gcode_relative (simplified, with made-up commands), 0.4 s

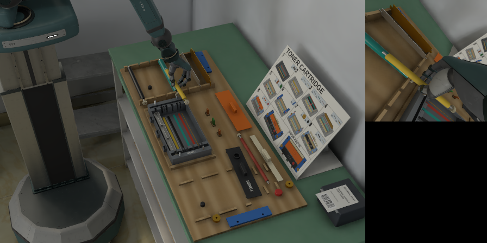R 188 536 101, 8 -27 -96, 5 96 -27, 10, tips 15 34 124, 23 58 125, 6 59 125. Base. Camera 1597 23 1386, -66 25 -71, 36 93 0

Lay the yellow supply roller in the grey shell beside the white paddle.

G91 G1 X82.4 Y-38.5 Z-4.3 A-9.8 B0.9 C-0.8 S0.0
